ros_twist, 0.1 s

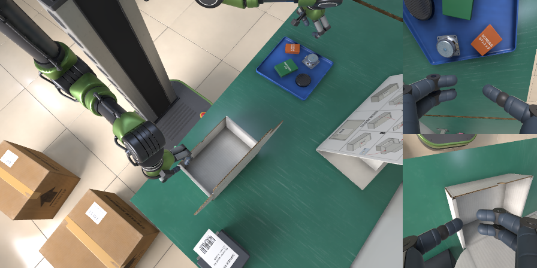R 429 -204 127, 21 40 -89, 8 91 42, 20, tips 0 -19 129, 12 18 131, -12 18 130. L 461 492 106, 21 22 -95, -93 34 -13, 36, tips 0 27 130, 12 -26 130, -12 -26 131. Base. Camera 627 -229 846, -29 18 -94, 76 64 -11

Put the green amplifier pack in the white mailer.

right_twist: {linear: {x: 0.003, y: 0.010, z: 0.001}, angular: {x: -0.02, y: 0.01, z: 0.00}}
right_gripper: {position: 0.020}
right_thumb: {thumb_x: 0.000, thumb_y: 0.000, thumb_z: 0.000}
right_index: {index_x: 0.000, index_y: 0.000, index_z: 0.000}
right_middle: {middle_x: 0.000, middle_y: 0.000, middle_z: 0.000}
left_twist: {linear: {x: 0.003, y: 0.010, z: -0.007}, angular: {x: 0.00, y: 0.00, z: 0.00}}
left_gripper: {position: 0.036}
left_thumb: {thumb_x: 0.000, thumb_y: 0.000, thumb_z: 0.000}
left_index: {index_x: 0.000, index_y: 0.000, index_z: 0.000}
left_middle: {middle_x: 0.000, middle_y: 0.000, middle_z: 0.000}
cmd_vel: {linear: {x: -0.011, y: -0.027}, angular: {z: -0.03}}
